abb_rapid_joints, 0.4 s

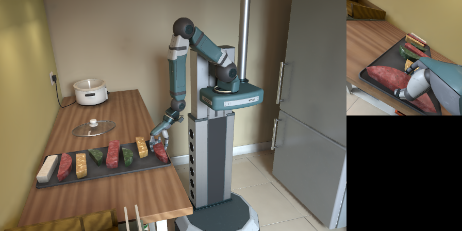R joints 81 41 138 -38 22, 151 -410 37, 23 -3 -97, -15 -99 0, 25, tips 15 22 124, 15 81 125, 6 44 66. Torso joints 726. Base. Camera 1324 -736 711, -87 30 -38, 34 94 -4
MoveAbsJ [81.1,41.0,138.3,-38.2,21.9], vmax, fine, tool0;
g_MoveTo 25.0;
Set_thumb [15.0,22.3,124.1];
Set_index [15.2,80.9,125.4];
Set_middle [6.3,43.8,66.0];
Set_torso [725.8];
Set_base [0.0,0.0,0.0];

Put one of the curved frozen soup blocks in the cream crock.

MoveAbsJ [80.9,32.1,140.6,-31.7,21.4], vmax, fine, tool0;
g_MoveTo 10.4;
Set_thumb [17.2,48.1,116.3];
Set_index [17.7,53.6,120.3];
Set_middle [6.3,43.8,63.6];
Set_base [-0.1,0.0,0.0];
